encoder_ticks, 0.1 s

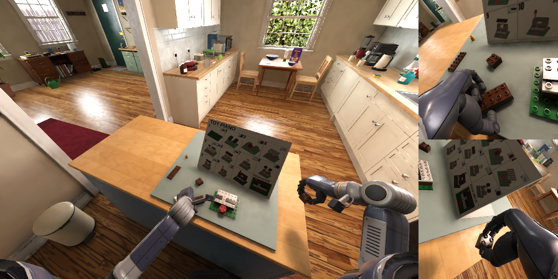R joints 95 30 -56 110 54 -94 -34, 379 -393 1015, 0 0 -100, 95 30 0, 25, tips 14 27 124, 22 66 126, 5 67 125, -10 43 56, -22 42 51. L joints 72 14 -112 103 -15 -70 66, 429 68 876, 6 -18 -98, -96 -28 -1, 28, tips 17 -17 107, 16 -77 107, 6 -43 73, -10 -40 66, -21 -39 59. Torso joints 685. Base. Camera 116 -3 1555, 75 -1 -66, -1 -100 0
3127,2393,1407,3298,2663,979,1663,25,14,27,124,22,66,126,5,67,125,-10,43,56,-22,42,51,2863,2204,777,3221,1876,1248,2797,28,17,-17,107,16,-77,107,6,-43,73,-10,-40,66,-21,-39,59,685,0,0,2048

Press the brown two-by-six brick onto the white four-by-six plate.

3127,2393,1407,3298,2663,979,1663,10,19,67,105,21,43,118,5,47,115,-10,43,55,-21,41,51,2864,2206,774,3218,1878,1249,2799,27,17,-19,106,16,-74,107,6,-43,74,-10,-41,66,-21,-39,59,685,0,0,2048
